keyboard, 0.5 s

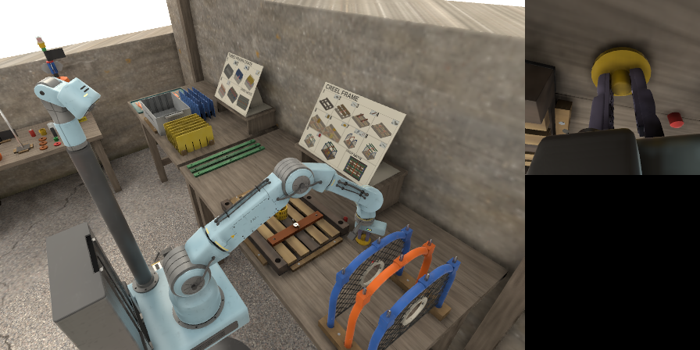R 307 930 819, 0 100 1, 89 1 -46, 16. Base. Camera 950, -5 60 80, 100 8 0

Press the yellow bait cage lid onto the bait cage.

> a45 r69 w21 x16
